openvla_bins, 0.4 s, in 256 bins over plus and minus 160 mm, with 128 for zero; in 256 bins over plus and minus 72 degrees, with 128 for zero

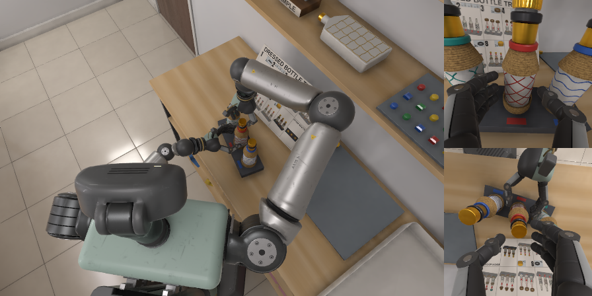R 85 -120 1047, 3 42 91, -67 -66 33, 45, tips 0 -31 145, 23 30 147, 0 31 146, -23 30 146. L 57 -47 1181, 91 -20 36, 34 84 -41, 67, tips 0 44 145, 23 -42 146, 0 -41 147, -23 -42 146. Base. Camera 1155, -3 -43 -90

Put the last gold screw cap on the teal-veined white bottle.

169 150 110 129 127 119 89 128 128 128 128 128 128 128 128 128 128 128 128 65 128 118 128 130 133 144 128 130 128 128 127 128 128 127 128 128 126 128 128 128 128
